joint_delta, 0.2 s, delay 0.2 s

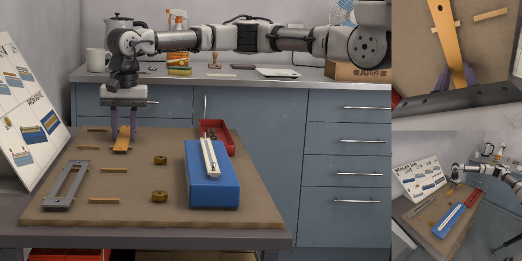R joints 32 90 -92 84 -90 88 -57, 814 98 29, 0 0 -100, 95 31 0, 31. Torso joints 649. Base. Camera 316 1296 349, 25 -94 -23, -96 -26 4

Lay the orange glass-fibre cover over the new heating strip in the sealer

R501510508501509509500494
